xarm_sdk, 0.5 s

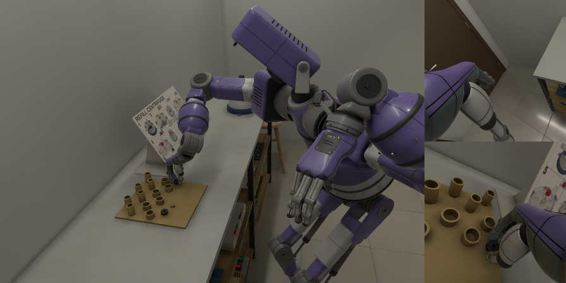R 495 -249 30, 0 0 -100, 46 -89 0, 18, tips 15 28 124, 24 62 126, 6 62 125, -10 41 58. L 330 400 340, 0 0 -100, -92 -39 0, 96, tips 15 12 123, 21 -106 124, 4 -106 125, -13 -107 122. Base. Camera 642 823 731, -25 -86 -45, -95 31 -7
right.set_servo_cartesian([494.8, -249.0, 29.8, -179.9, 0.0, 27.2])
right.set_gripper_position(164)
right.move_thumb(14.8, 28.4, 124.0)
right.move_index(23.7, 61.5, 125.8)
right.move_middle(6.5, 62.2, 124.7)
right.move_ring(-9.9, 41.1, 57.6)
left.set_servo_cartesian([330.5, 399.8, 340.3, 179.9, 0.0, -67.1])
left.set_gripper_position(850)
left.move_thumb(15.1, 12.0, 123.1)
left.move_index(21.1, -105.7, 124.2)
left.move_middle(4.0, -106.2, 125.3)
left.move_ring(-12.5, -106.9, 121.5)
base.move(0.0, 0.0, 0.0)

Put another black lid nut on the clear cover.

right.set_servo_cartesian([494.4, -248.5, 131.0, -179.9, 0.0, 27.2])
right.set_gripper_position(30)
right.move_thumb(17.1, 44.6, 119.9)
right.move_index(21.9, 51.6, 122.8)
right.move_middle(5.6, 56.1, 122.6)
right.move_ring(-9.9, 42.3, 56.2)
left.set_servo_cartesian([330.2, 399.9, 340.4, 180.0, 0.0, -67.1])
base.move(-0.1, -0.1, 0.0)
